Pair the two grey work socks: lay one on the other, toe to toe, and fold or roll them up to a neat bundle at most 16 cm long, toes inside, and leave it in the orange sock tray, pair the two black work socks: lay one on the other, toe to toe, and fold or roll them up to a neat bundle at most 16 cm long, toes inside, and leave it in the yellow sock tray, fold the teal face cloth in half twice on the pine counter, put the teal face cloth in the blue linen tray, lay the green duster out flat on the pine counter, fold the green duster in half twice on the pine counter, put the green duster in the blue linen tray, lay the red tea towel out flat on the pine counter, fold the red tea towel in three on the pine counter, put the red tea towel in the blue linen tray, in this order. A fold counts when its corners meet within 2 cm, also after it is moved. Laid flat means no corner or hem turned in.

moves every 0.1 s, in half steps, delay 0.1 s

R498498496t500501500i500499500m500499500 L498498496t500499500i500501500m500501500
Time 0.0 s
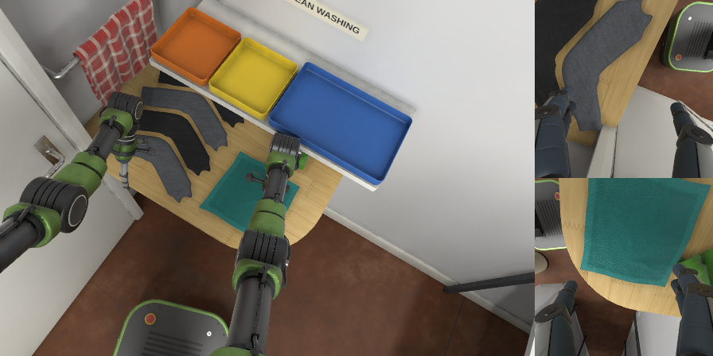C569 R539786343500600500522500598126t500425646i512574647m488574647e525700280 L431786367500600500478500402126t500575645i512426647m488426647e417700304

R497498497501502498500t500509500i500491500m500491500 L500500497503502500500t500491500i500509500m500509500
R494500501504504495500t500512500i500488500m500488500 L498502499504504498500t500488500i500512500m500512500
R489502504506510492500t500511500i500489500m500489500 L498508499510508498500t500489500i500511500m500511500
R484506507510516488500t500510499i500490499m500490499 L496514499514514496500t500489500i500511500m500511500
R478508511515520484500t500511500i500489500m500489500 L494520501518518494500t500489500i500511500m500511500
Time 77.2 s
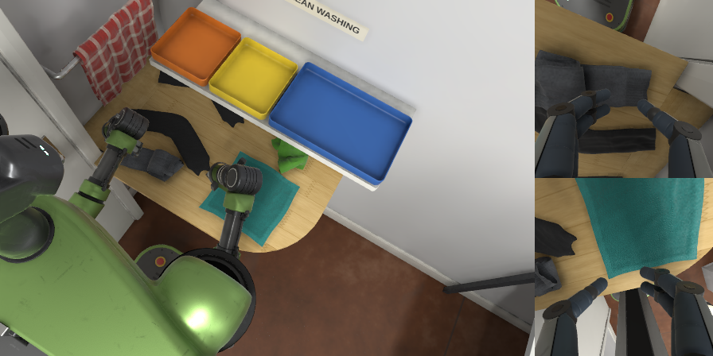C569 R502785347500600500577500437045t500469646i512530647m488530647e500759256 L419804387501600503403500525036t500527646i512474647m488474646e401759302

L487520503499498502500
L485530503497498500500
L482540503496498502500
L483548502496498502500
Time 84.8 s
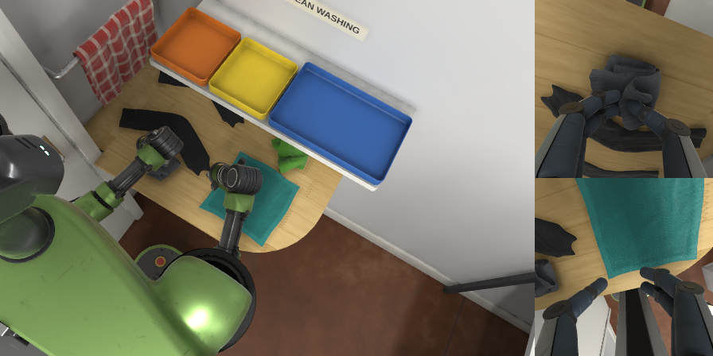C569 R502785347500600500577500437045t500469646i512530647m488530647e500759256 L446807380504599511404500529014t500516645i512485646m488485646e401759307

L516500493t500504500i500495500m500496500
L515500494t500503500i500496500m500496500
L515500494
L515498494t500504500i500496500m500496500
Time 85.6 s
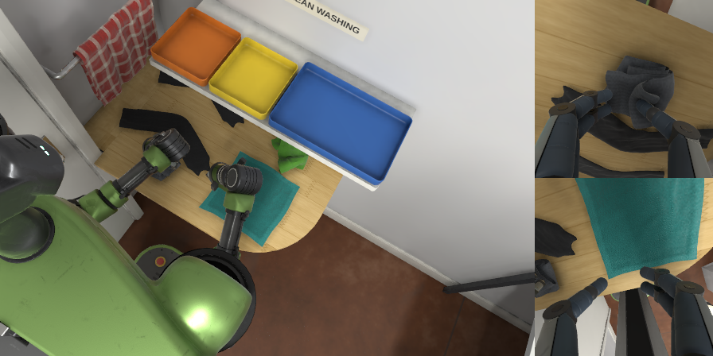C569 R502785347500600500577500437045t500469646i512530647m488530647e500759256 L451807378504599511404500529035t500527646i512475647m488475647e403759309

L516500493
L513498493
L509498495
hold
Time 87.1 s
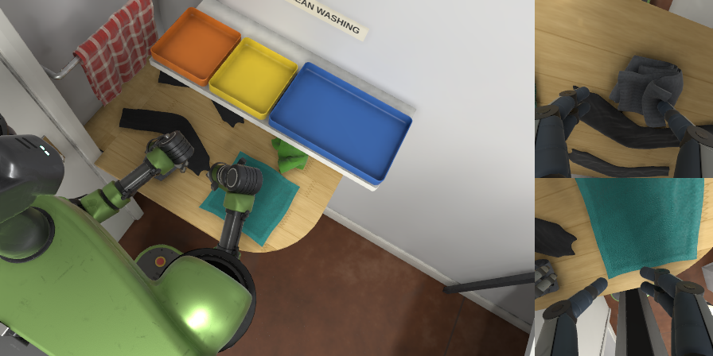C569 R502785347500600500577500437045t500469646i512530647m488530647e500759256 L454804377504599513406500533111t500564646i512436648m488437647e403759309

L497478497504508501500t500508499m500492499
L494480498503508500500
L491480495503508500500
L487480494500508500500
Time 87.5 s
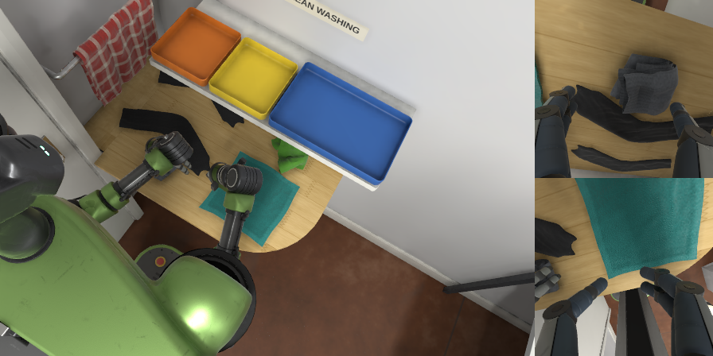C569 R502785347500600500577500437045t500469646i512530647m488530647e500759256 L454801377505599514407499537126t500575645i512426647m488426646e402759308

L482480493
L478482495500506500500
L477484497502506501500
L477484500502506501500
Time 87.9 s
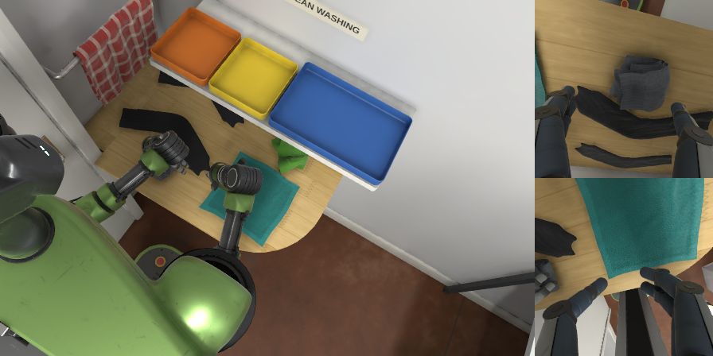C569 R502785347500600500577500437045t500469646i512530647m488530647e500759256 L451798376505599514408499540126t500575645i512426646m488426646e400759306

L480486502
L481486505
L483490505500502500500
L486492504
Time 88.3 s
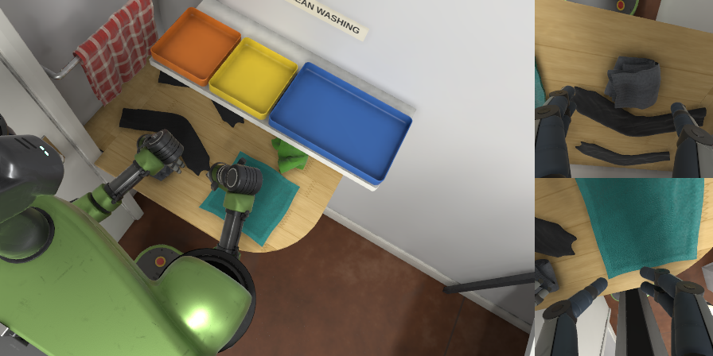C569 R502785347500600500577500437045t500469646i512530647m488530647e500759256 L449796377505599515409498542126t500575645i512426646m488426646e399759305

L489494504
hold
hold
hold
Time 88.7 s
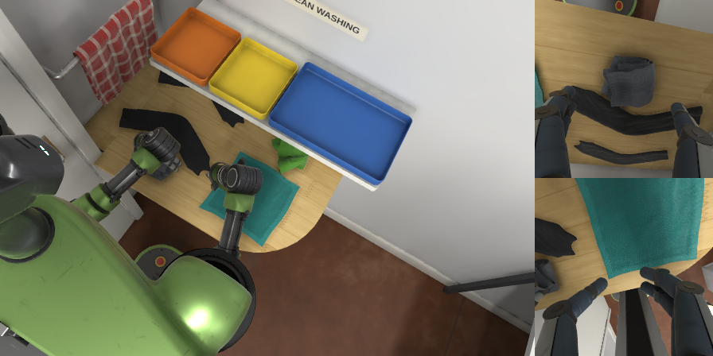C569 R502785347500600500577500437045t500469646i512530647m488530647e500759256 L447795378505599514410499543126t500575645i512426646m488426646e398759305

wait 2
L500504500499500502500
L499512502497502500500
L496522505496504502500
L495532506493504502500
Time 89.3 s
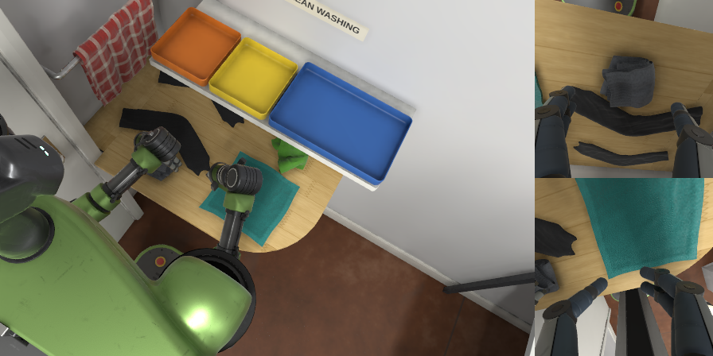C569 R502785347500600500577500437045t500469646i512530647m488530647e500759256 L447797378505599513410499543126t500575645i512426646m488426646e398759305

L492540506489506504500
L494548508489506504500
L494552508488508506500
L495554506488508506500
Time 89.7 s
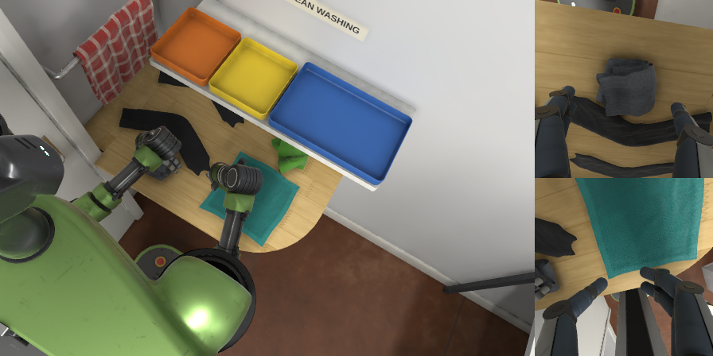C569 R502785347500600500577500437045t500469646i512530647m488530647e500759256 L446803379503600508411499546126t500575645i512426647m488426646e399759306

L497554503489506504500
L497552500492504504500
L498550499493502502500
L498544499
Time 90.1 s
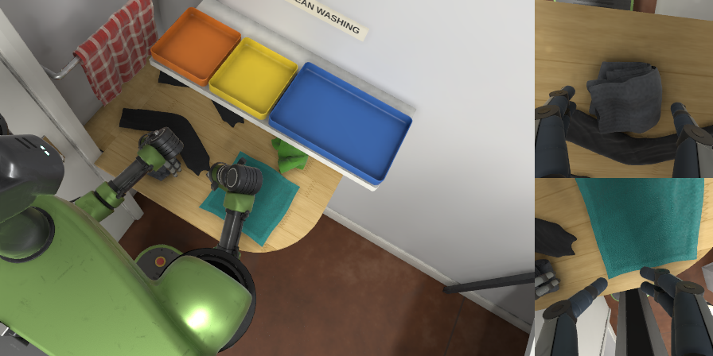C569 R502785347500600500577500437045t500469646i512530647m488530647e500759256 L445812380501600502413500549126t500575645i512426647m488426646e401759307

L500536500496500502500
L500528497
hold
hold
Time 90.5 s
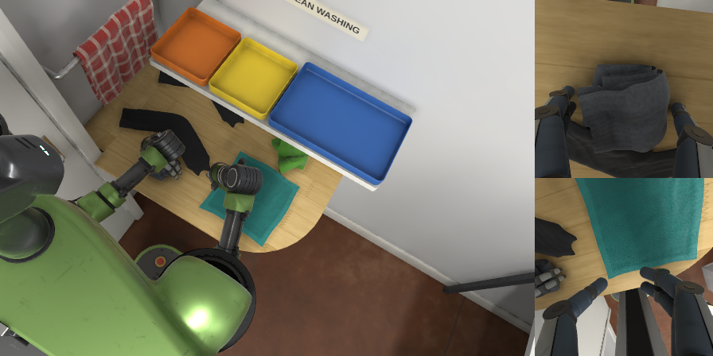C569 R502785347500600500577500437045t500469646i512530647m488530647e500759256 L445817380500600500413500549126t500575645i512426647m488426646e402759308

hold
Lt500498500i500501500m500501500
L500500500t500495502i500503502m500504502
Lt500498500i500502500m500502500
Lt500496501i500503501m500504501
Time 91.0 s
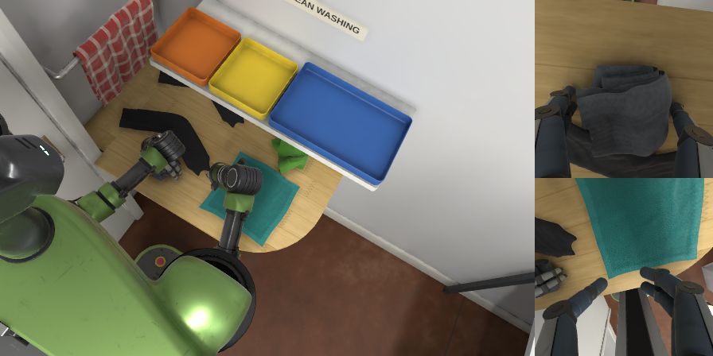C569 R502785347500600500577500437045t500469646i512530647m488530647e500759256 L445818380500600500413500549126t500572646i512428647m488428647e402759308

Lt500493503i500506502m500506502
Lt500500499i500499500m500499500
Lt500499500i500501500m500501500
Lt500495501i500503501m500504501
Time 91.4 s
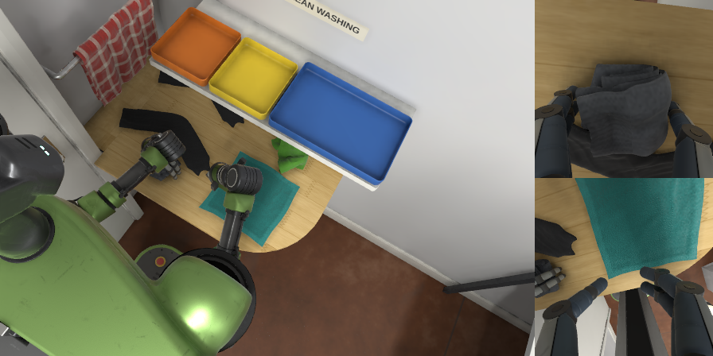C569 R502785347500600500577500437045t500469646i512530647m488530647e500759256 L445818380500600500413500549122t500569647i512430648m488431648e402759308

Lt500490503i500507502m500508502
Lt500502499i500499499m500499499
Lt500503499m500497499
Lt500499500i500500499m500500499
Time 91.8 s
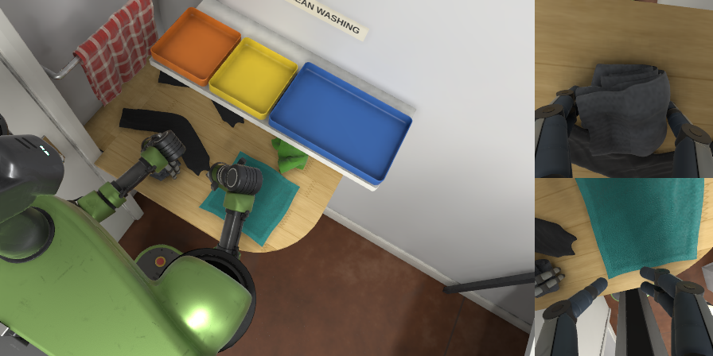C569 R502785347500600500577500437045t500469646i512530647m488530647e500759256 L445818380500600500413500549117t500567647i512432648m488433648e402759308

Lt500491502i500506502m500506502
Lt500493501i500504501m500505501
Lt500506498i500496499m500496499
Lt500504499i500498499m500498499
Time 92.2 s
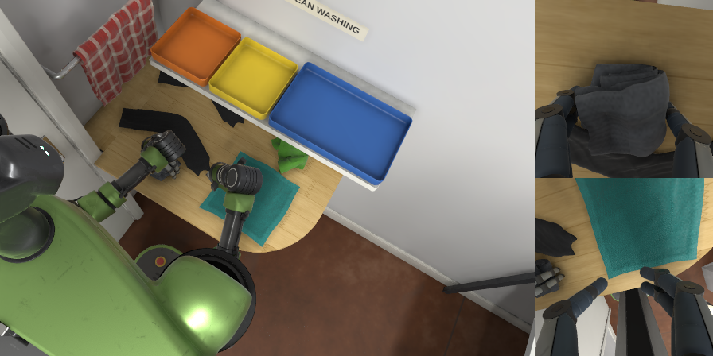C569 R502785347500600500577500437045t500469646i512530647m488530647e500759256 L445818380500600500413500549109t500562648i512435649m488437649e402759308

Lt500498500i500503500m500503500
Lt500491501i500507501m500507501
Lt500503498i500498498m500498498
Lt500504499i500497499m500497499
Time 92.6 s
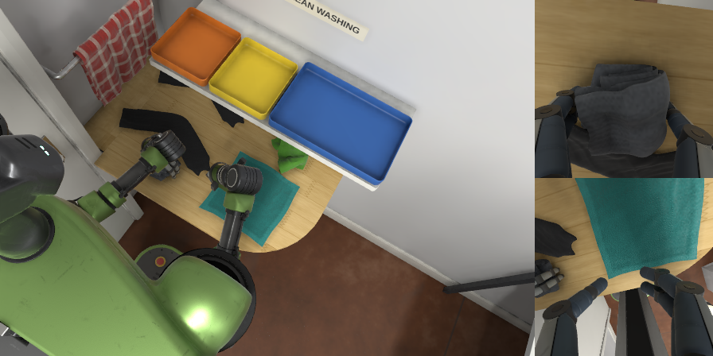C569 R502785347500600500577500437045t500469646i512530647m488530647e500759256 L445818380500600500413500549105t500561648i512437648m488439648e402759308

Lt500499500i500501500m500501500
Lt500491501i500507501m500506501
Lt500501499i500500499m500500499
Lt500502499i500499499m500499499
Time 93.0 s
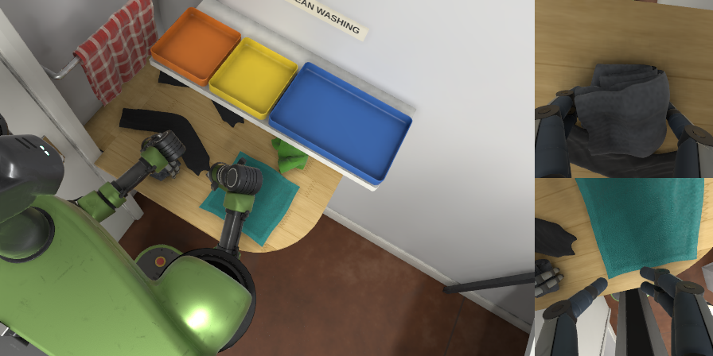C569 R502785347500600500577500437045t500469646i512530647m488530647e500759256 L445818380500600500413500549103t500559647i512439648m488440648e402759308

Lt500498500i500502500m500503500
Lt500490501i500507501m500508501
Lt500490501i500508501
Lt500492500i500507500m500506500
